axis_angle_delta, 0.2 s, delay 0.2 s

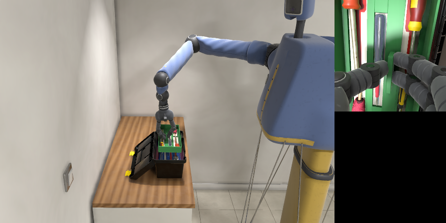R 689 -154 215, -10 1 -100, 98 16 -10, 2, tips 0 -13 176, 15 12 178, -15 12 178. Base. Camera 475 1442 1061, 12 -91 -39, -99 -14 1

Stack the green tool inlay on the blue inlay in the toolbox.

position: 0.0 0.0 -0.9; rotation: 0.71 0.27 -0.65 0.8; gripper: 0.0; thumb: 0.0 2.4 -1.3; index: 0.0 -2.1 -1.0; middle: 0.0 -1.8 -0.8
base: 0.0 0.0 0.0
